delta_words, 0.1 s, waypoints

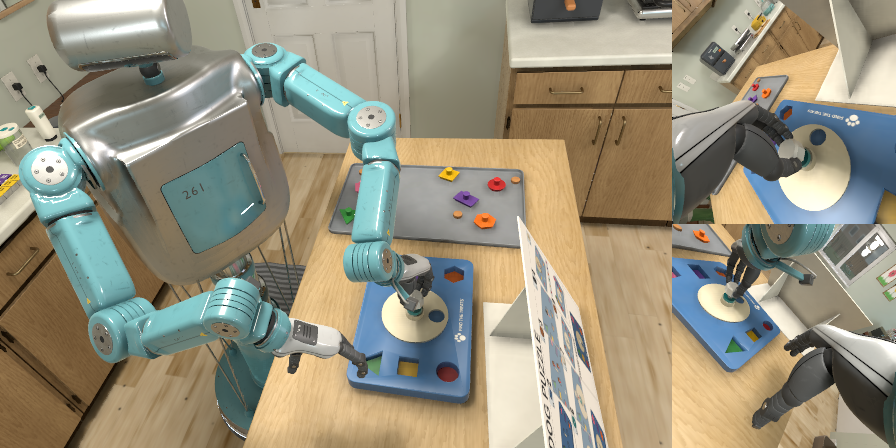R -118 721 416, 0 100 0, 100 0 -5, 96, tips 15 -12 123, 21 106 124, 4 106 125. L 52 788 599, 0 100 0, -65 0 -76, 29, tips 15 -24 124, 24 -68 125, 6 -69 125. Base. Camera 883, -10 68 72, 99 14 0

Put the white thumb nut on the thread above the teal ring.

R right 0t500500500 L left 1 down 9 tipaway 0 close 14t503470490i498516495m500514495 B500500500
